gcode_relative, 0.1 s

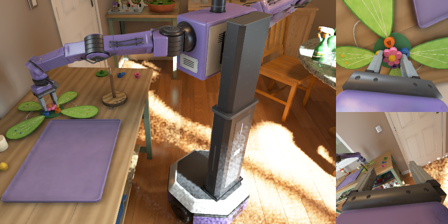R 301 -363 993, 72 69 -7, 64 -71 -29, 94. L 492 664 818, 0 0 -100, -22 97 0, 49. Base. Camera -678 894 1507, 62 -52 -58, -65 -76 -1

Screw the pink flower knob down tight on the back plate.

T2 G91 G1 X0.0 Y-0.1 Z-0.3 A0.1 B-0.1 C-11.9 S39.4
